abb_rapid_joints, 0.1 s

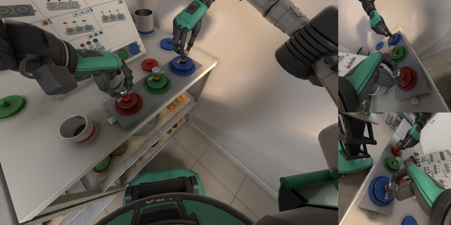R joints 103 27 -77 50 122 -103 -92, 591 -137 96, -3 6 -100, -54 84 7, 23, tips 15 27 125, 24 65 126, 6 65 126, -10 40 66, -22 39 59. L joints 105 68 -81 140 77 -60 31, 418 84 96, 5 -5 -100, -70 71 -7, 22, tips 15 -27 125, 24 -64 126, 6 -65 126, -10 -40 66, -21 -39 59. Torso joints 152. Base. Camera 182 -11 352, 49 -10 -87, -14 -99 4
T_ROB_R: MoveAbsJ [103.0,26.5,-76.8,50.0,122.3,-103.1,-92.2], vmax, fine, tool0;
T_ROB_R: g_MoveTo 22.7;
T_ROB_R: Set_thumb [15.1,27.3,124.5];
T_ROB_R: Set_index [24.1,65.4,125.8];
T_ROB_R: Set_middle [6.2,64.7,125.7];
T_ROB_R: Set_ring [-10.0,40.3,66.1];
T_ROB_R: Set_little [-21.6,38.7,59.4];
T_ROB_L: MoveAbsJ [104.6,67.9,-80.6,139.7,77.2,-59.6,31.4], vmax, fine, tool0;
T_ROB_L: g_MoveTo 22.5;
T_ROB_L: Set_thumb [15.1,-27.1,125.0];
T_ROB_L: Set_index [23.5,-64.3,126.2];
T_ROB_L: Set_middle [6.4,-64.9,125.6];
T_ROB_L: Set_ring [-9.8,-39.9,66.4];
T_ROB_L: Set_little [-21.1,-39.0,59.4];
Set_torso [151.7];
Set_base [0.0,0.0,0.0];

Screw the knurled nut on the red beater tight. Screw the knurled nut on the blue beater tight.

T_ROB_R: MoveAbsJ [104.0,30.0,-79.4,54.8,124.9,-98.0,-87.2], vmax, fine, tool0;
T_ROB_R: g_MoveTo 6.3;
T_ROB_R: Set_thumb [15.1,28.3,124.5];
T_ROB_R: Set_index [24.0,63.4,125.8];
T_ROB_R: Set_middle [6.2,63.7,125.7];
T_ROB_R: Set_ring [-10.0,40.4,65.7];
T_ROB_R: Set_little [-21.2,38.8,59.2];
T_ROB_L: MoveAbsJ [104.3,68.3,-80.1,137.6,83.4,-57.5,21.3], vmax, fine, tool0;
T_ROB_L: g_MoveTo 6.2;
T_ROB_L: Set_thumb [15.1,-35.1,123.0];
T_ROB_L: Set_index [23.5,-58.3,125.2];
T_ROB_L: Set_middle [6.4,-61.9,124.6];
T_ROB_L: Set_ring [-9.8,-39.9,65.4];
T_ROB_L: Set_little [-21.6,-39.0,59.5];
Set_torso [149.8];
Set_base [0.1,-0.1,0.0];
